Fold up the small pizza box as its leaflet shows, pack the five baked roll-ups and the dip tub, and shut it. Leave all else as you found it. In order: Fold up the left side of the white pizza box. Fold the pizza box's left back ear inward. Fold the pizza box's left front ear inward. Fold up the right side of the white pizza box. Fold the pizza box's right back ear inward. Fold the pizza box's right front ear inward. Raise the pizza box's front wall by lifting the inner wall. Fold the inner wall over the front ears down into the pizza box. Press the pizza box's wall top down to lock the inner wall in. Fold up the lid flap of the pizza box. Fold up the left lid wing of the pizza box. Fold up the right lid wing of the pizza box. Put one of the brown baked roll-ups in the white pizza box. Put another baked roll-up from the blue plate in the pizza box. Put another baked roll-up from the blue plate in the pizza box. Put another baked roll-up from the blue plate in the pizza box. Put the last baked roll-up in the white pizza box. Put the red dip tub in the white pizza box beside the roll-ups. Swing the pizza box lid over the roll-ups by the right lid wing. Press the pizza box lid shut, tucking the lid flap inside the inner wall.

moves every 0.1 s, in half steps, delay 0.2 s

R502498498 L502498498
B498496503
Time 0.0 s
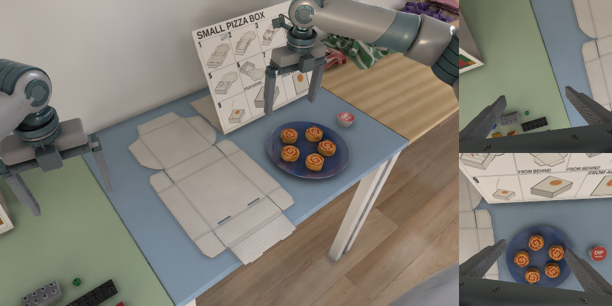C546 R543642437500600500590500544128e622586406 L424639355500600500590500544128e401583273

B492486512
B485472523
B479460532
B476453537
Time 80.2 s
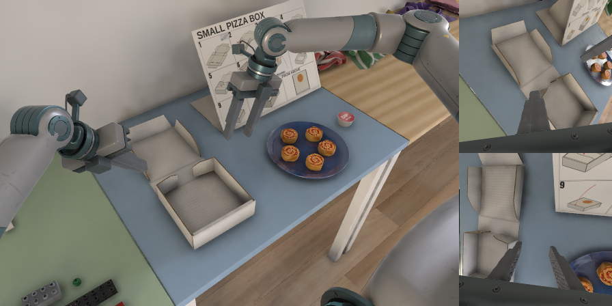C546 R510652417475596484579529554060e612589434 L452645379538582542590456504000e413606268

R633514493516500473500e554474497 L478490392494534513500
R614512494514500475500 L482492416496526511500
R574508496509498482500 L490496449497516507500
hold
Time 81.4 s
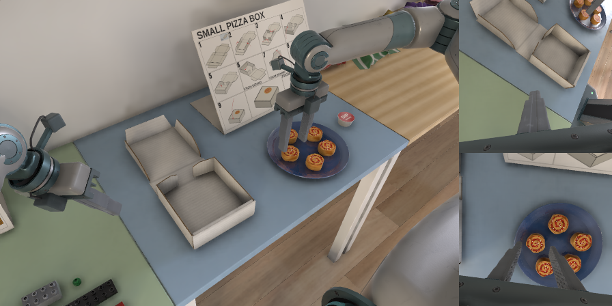C546 R544657415500600500582500558060e627583434 L446642350539588527592467478000e414600249

R502530500 L502498500
R502520500502502500500
hold
hold
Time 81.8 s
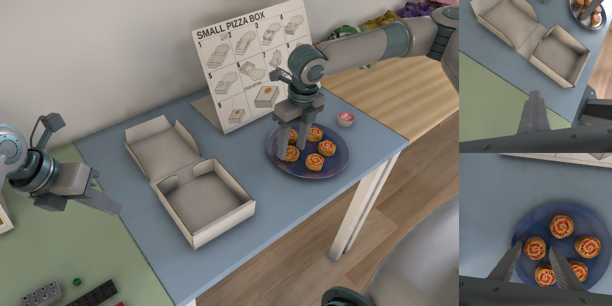C546 R544665416500600500582500558060e627588435 L446642351539588527592467478000e414600249

hold
hold
R502500498500500500484
hold
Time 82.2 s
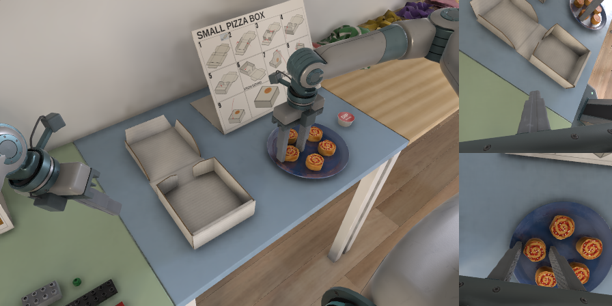C546 R544667416500600500582500557060e626588435 L446642351539588527592467478000e414600249

hold
R502498500
R502498500500498500496
hold
hold
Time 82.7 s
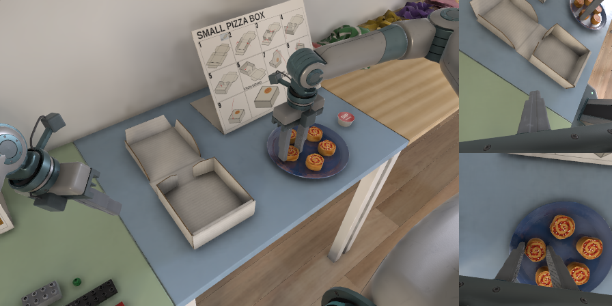C546 R544667416500600500582500557046e626588435 L446642351539588527592467478000e414600249

R502498500500500500496
R502498500500500500490
hold
R502492500500500502503
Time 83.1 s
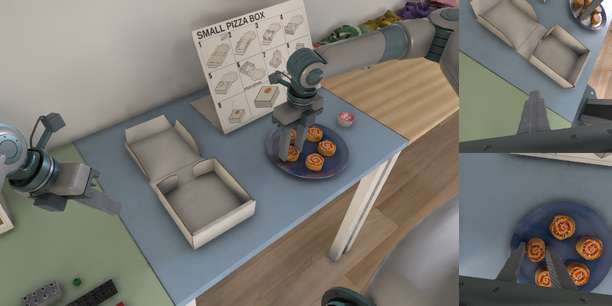C546 R544667416501600500582499558043e626588435 L446642351539588527592467478000e414600249

R502490498
hold
hold
R502498500
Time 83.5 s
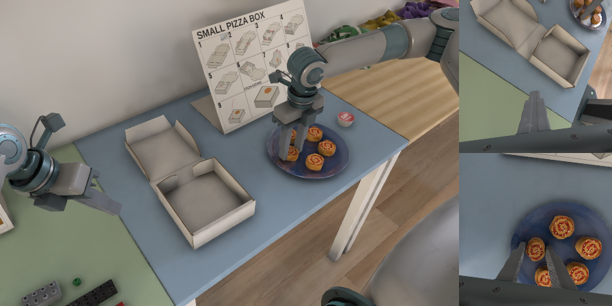C546 R544666416500600500582500557044e626588435 L446642351539588527592467478000e414600249

R502490500500500500497
R502468500500500500509
R489448496
R468436489500500500490
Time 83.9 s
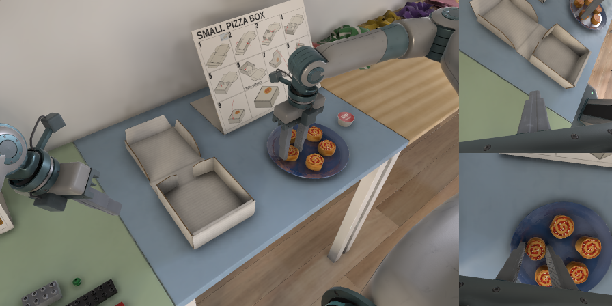C546 R544665416500600500582500557044e627588435 L446642351539588527592467478000e414600249

R440442479
R412460472
R397476464e385482490
R388486461500500500509e378490485
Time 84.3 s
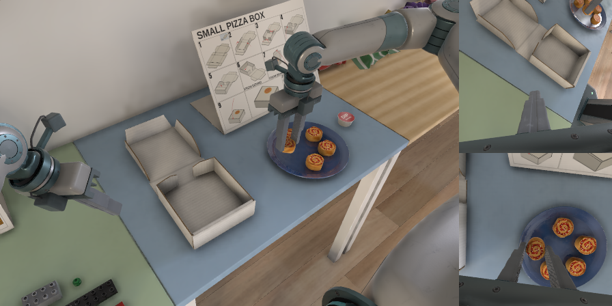C546 R539656414500600500582500557041e621583434 L446642351538588527592467478000e414600249

R388488459e379490479
R390490457e384494474
R391492455
R392494449
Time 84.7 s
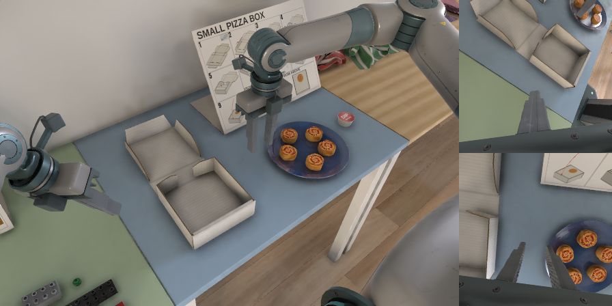C546 R519652407501600500582499557044e600580432 L446642351538588527592467478000e414600249

R395498442
R400502435
R404504433e396502448
R404504431
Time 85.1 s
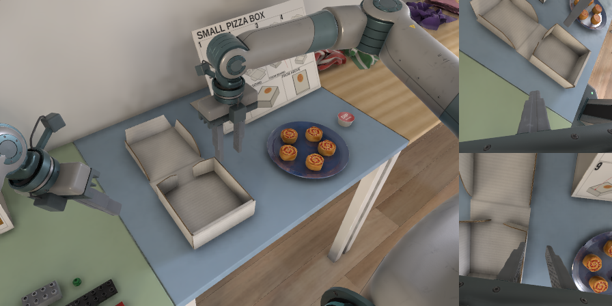C546 R499651398501600500582499557044e579579425 L446642351538588527592467478000e414600249

R408504434
R417504440
R438502455
R468500475
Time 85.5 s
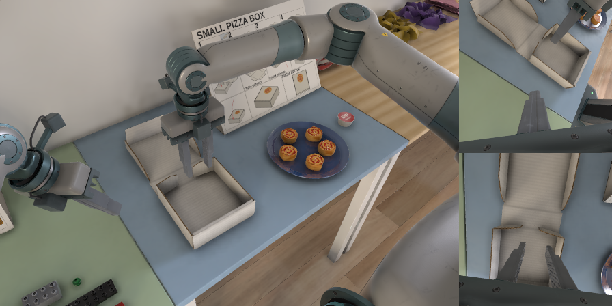C546 R481652386501600500582499557044e561580415 L446642350538588527592467478000e414600249

hold
R502498498
hold
hold
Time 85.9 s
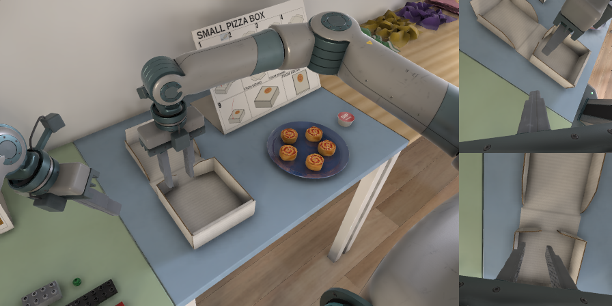C546 R473653380501600500582499557044e553581409 L446642351539588527592467478000e414600250

R530500520500500500515
R562500543
R590502564e585498559
R603502572e599496563
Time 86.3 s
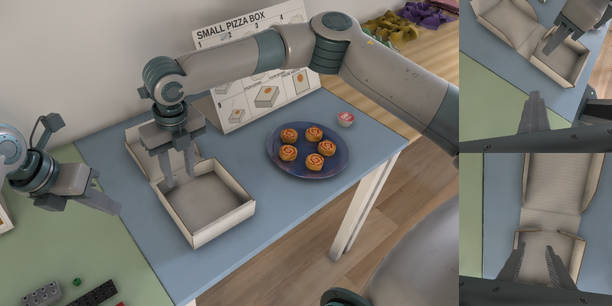C546 R474653381500600500582500557048e554581410 L446642350539588527592467478000e414600249

R607502574e605500560
R610502575500500500500e608504555
R610504575e609508549
R610504577e612506543
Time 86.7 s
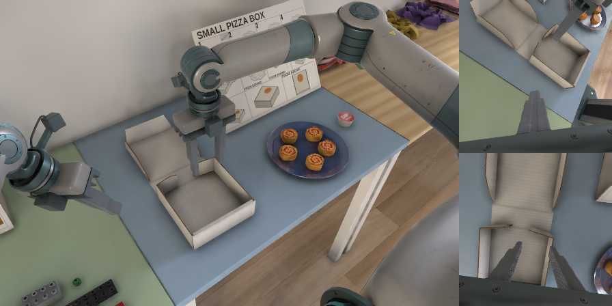C546 R491654393500600500582500557059e571580422 L446642351539588527592467478000e414600249

R610504575e609506535
R610502575e614508530
R610502575e613508524
R610504577e614508518
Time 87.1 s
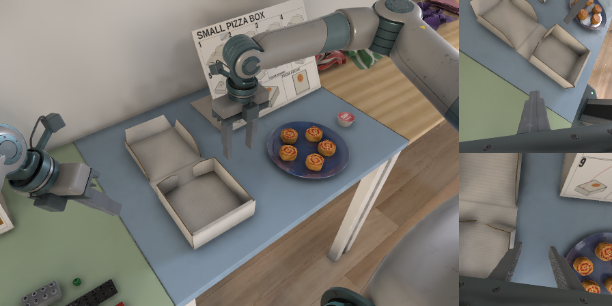C546 R510655408499600500582500557059e593581430 L446642351539588527592467478000e414600249

R610504577
R608504576
R598502569
R584502557
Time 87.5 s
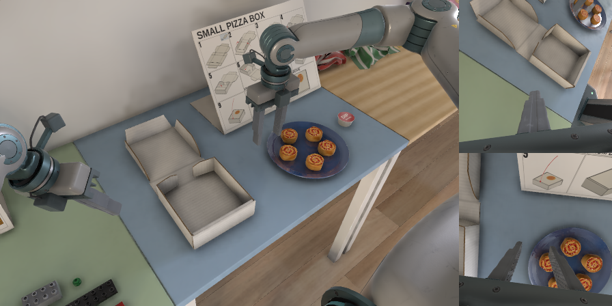C546 R530656422499600500582501557059e614582434 L446642351539588527592467478000e414600249

R554500536
R527500516
hold
hold
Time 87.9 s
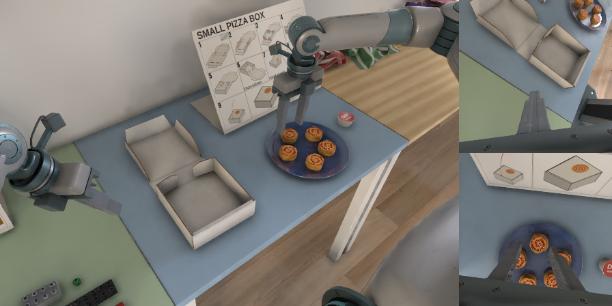C546 R545656433499600500582501557059e631585434 L446642351539588527592467478000e414600249

hold
hold
hold
hold
R500498500
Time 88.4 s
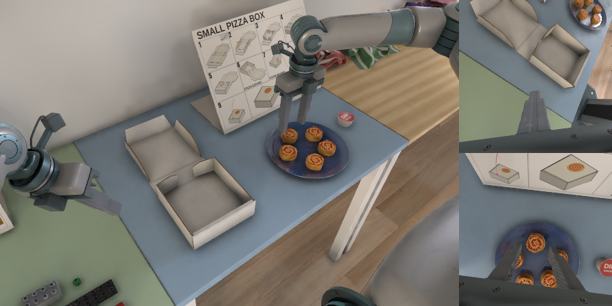C546 R546656433500600500582500557059e631585434 L446642351539588527592467478000e414600249

hold
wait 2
R502520500
R500540502e496518503
R502550502e496524503
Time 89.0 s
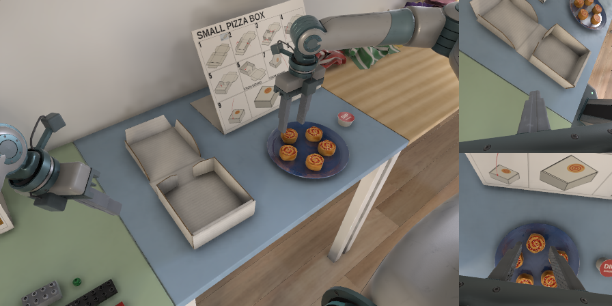C546 R546656433500600500582500557059e631585434 L446642351539588527592467478000e414600249

R502542502e492516501
R502530500e494514501
R502518500e494510501
Re496506501
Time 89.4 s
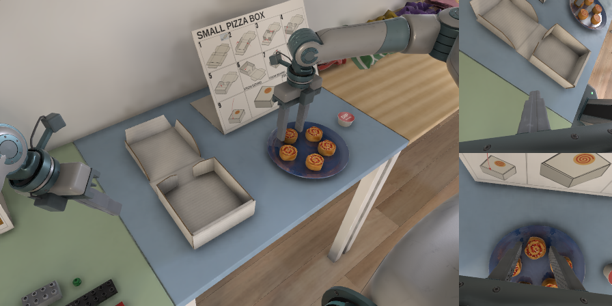C546 R546665434500600500582500557059e630588434 L446642351539588527592467478000e414600249

hold
hold
hold
hold
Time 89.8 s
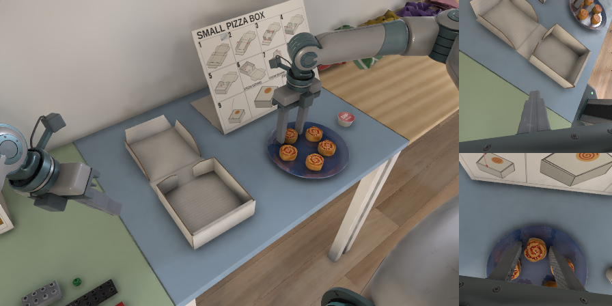C546 R546667434500600500582500557059e630589434 L446642351539588527592467478000e414600249

R502498498500500500497
hold
R502500500500500500497
hold
R502498500500500500497
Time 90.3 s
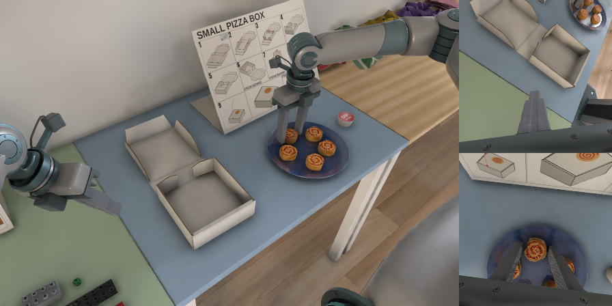C546 R546666434500600500582500557053e630589434 L446642351539588527592467478000e414600249

hold
R500498498500500500497
hold
R502500500500500500497
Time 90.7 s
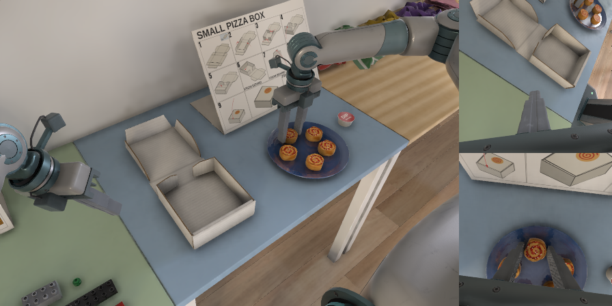C546 R546667434500600500582500557047e630589434 L446642351539588527592467478000e414600249

R502498500
hold
hold
hold
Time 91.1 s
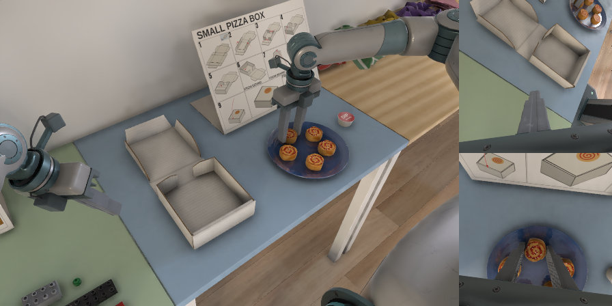C546 R545667434500600500582500557045e630589434 L446642351539588527592467478000e414600249

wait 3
R502498500500500502497
R502498500500500502496
R502500500500500500509
R502488498500500500497
R502464498500500500496
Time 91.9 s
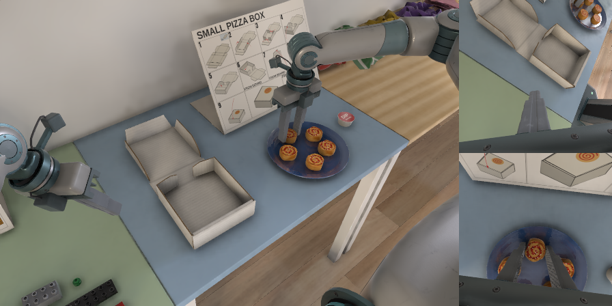C546 R545666434500600500582500557043e630589434 L446642351539588527592467478000e414600249

R490442491500500500509
R469430473500500500497
R439438451
R416458435500500500509
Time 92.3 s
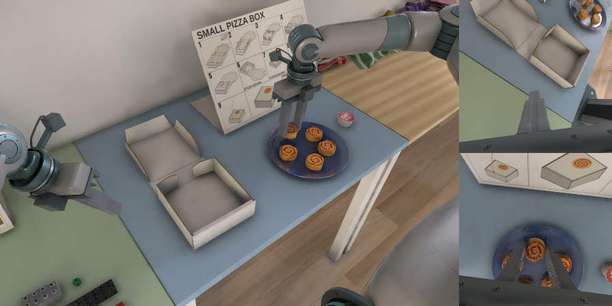C546 R544660433500600500582500557043e630586434 L446642351538588527592467478000e414600249

R401478425e388482496
R396488420e383484491
R395488418
R395488416
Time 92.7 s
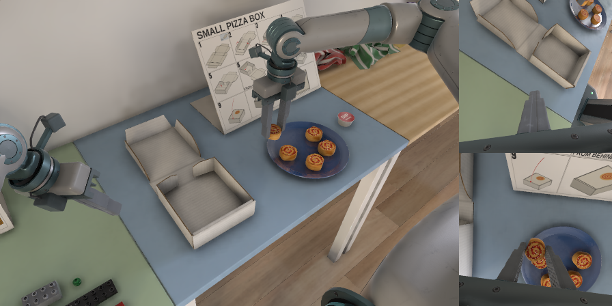C546 R529653421500600500582500557042e616582434 L446642351539588527592467478000e414600249

R393488418
R393492418
R394498420e382494458
R394500420
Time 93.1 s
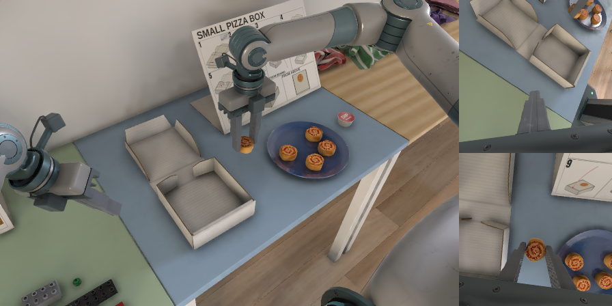C546 R509651406501600500582499557042e594579430 L446642351539588527592467478000e414600249

R394502422
R394504422
R399506427
R408506434
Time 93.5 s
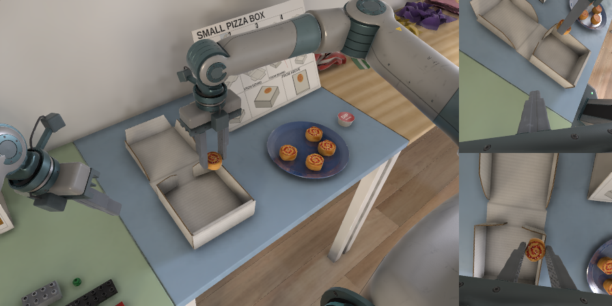C546 R490652392501600500582499557043e572579422 L446642351538588527592467478000e414600249

R429504449
R461500470
hold
hold
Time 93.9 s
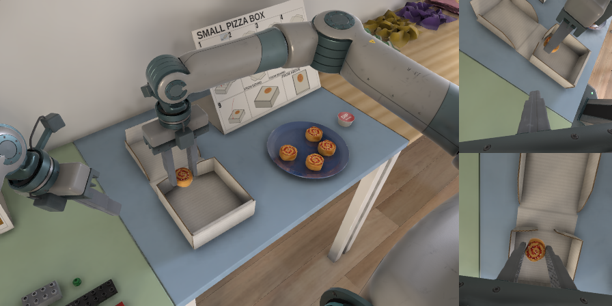C546 R474653381501600500582499557043e555581411 L446642350539588527592467478000e414600249

hold
R502498500
R502508500e495502497
R502530500e493512497
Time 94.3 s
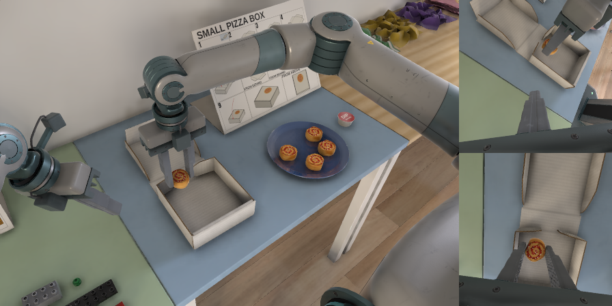C546 R473653380500600500582500557043e553581410 L446642351539588527592467478000e414600250

R502550502500498500500
R502562502
R502558502
R504544499
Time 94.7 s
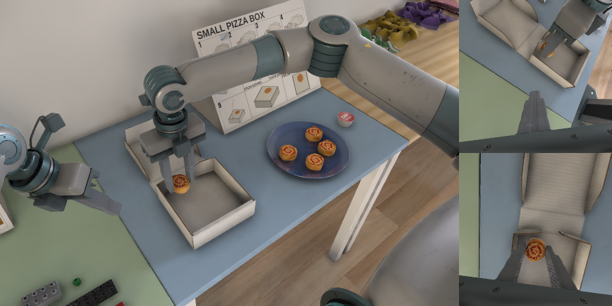C546 R473659380500600500582500558043e553583410 L446642350539588527592467478000e414600249

R504526497
R502512500
R502502500
hold
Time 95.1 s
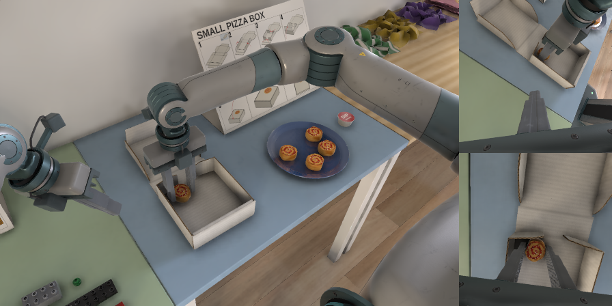C546 R473667380500600500581500558043e552589410 L446642351539588527592467478000e414600249

hold
R502496500500500500513
R502486500
R502456500
R506424501
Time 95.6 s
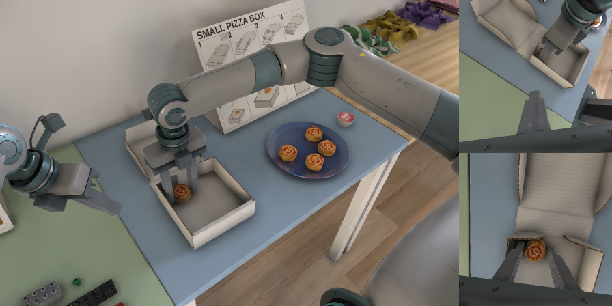C546 R473667380500600500581500558056e552589410 L446642351539588527592467478000e414600249

R523412515
R545422529e540450524
R573450549
R593478562
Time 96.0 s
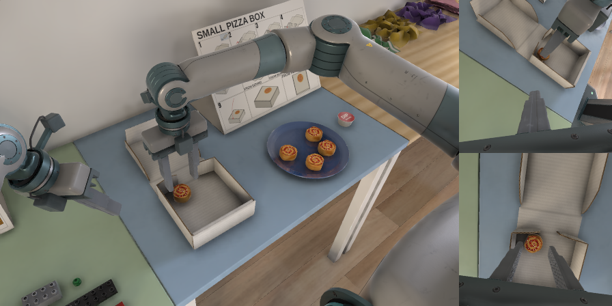C546 R475655382500600500581500558056e554583411 L446642350539588527592467478000e414600249

R605496570
R607502572
R607502570e605502550
R607502570
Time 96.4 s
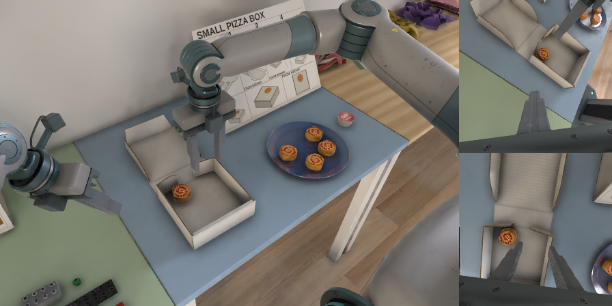C546 R491651393499600500581500558056e569579420 L446642351539588527592467478000e414600249

R608502567
R612506565
R614508563
R613508561e615508522
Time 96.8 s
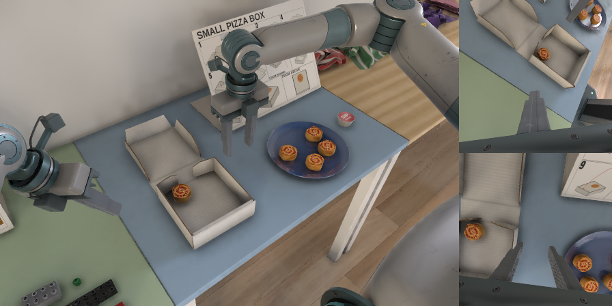C546 R510651406499600500581500558056e589579429 L446642351539588527592467478000e414600249

R613508561e616506516
R613508559e615508510
R613508561e614510504
R613508559
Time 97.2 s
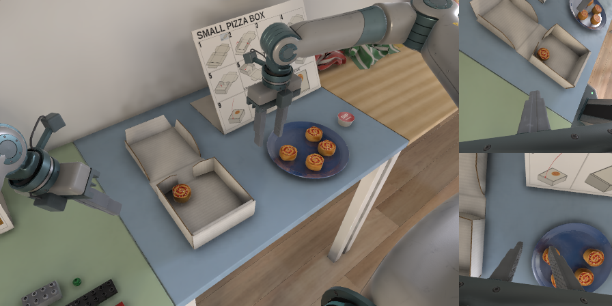C546 R530653417499600500581500558056e611581434 L446642351539588527592467478000e414600249

R613508561
R611508559
R602508554
R586506545
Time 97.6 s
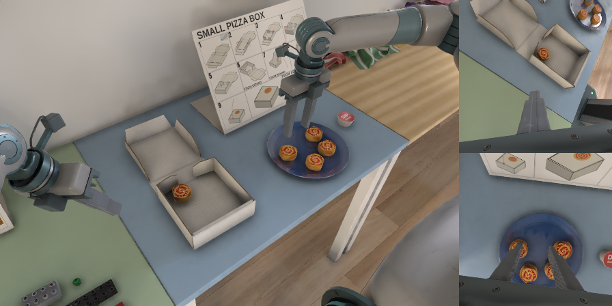C546 R550655428500600500581500558056e633583434 L446642351539588527592467478000e414600249

R555504528
hold
hold
R502498500
